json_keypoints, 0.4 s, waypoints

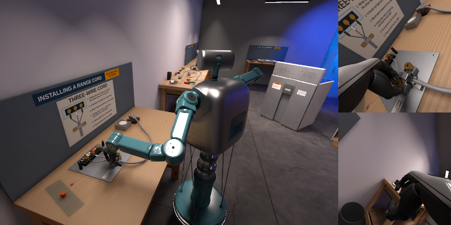R 376 -498 132, 65 2 -76, 76 -16 64, 18, tips 17 23 106, 17 70 108, 6 44 75. L 245 624 62, 0 0 -100, -99 -11 0, 17, tips 17 -31 125, 24 -65 126, 6 -61 125. Base. Camera -474 868 723, 65 -61 -45, -67 -74 4
{"right": {"points": [298.5, -500.4, 223.3, 361.4, -495.4, 119.4, 390.5, -501.4, 143.9], "thumb": [16.7, 23.4, 106.2], "index": [16.8, 70.0, 107.8], "middle": [6.4, 43.6, 74.5]}, "left": {"points": [244.6, 624.6, 182.1, 226.0, 622.2, 62.1, 263.3, 626.4, 62.2], "thumb": [17.2, -30.8, 124.6], "index": [24.3, -65.2, 126.2], "middle": [5.7, -61.3, 125.0]}, "base": [0.0, 0.0, 0.000]}

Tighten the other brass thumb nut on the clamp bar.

{"right": {"points": [298.8, -500.5, 223.5, 361.7, -495.5, 119.6, 390.8, -501.5, 144.1], "thumb": [16.7, 23.5, 106.1], "index": [16.7, 69.9, 107.8], "middle": [6.4, 43.7, 74.6]}, "left": {"points": [243.9, 623.7, 182.1, 219.6, 617.7, 62.1, 268.7, 629.2, 62.1], "thumb": [17.0, -23.2, 124.6], "index": [24.6, -72.4, 125.8], "middle": [6.1, -70.7, 125.0]}}
